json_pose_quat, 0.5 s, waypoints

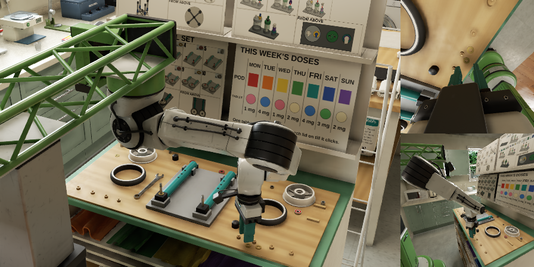R 499 -245 56, 0 0 -100, -76 -65 0, 30. Base. Camera -693 -661 1059, 80 38 -47, 43 -90 1
{"arm": {"position": [0.499, -0.245, 0.056], "rotation": [0.001, -0.907, 0.421, -0.001], "gripper": 0.030}, "base": [0.000, 0.000, 0.000]}

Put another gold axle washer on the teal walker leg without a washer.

{"arm": {"position": [0.502, -0.245, 0.021], "rotation": [-0.003, -0.906, 0.424, 0.000], "gripper": 0.000}}
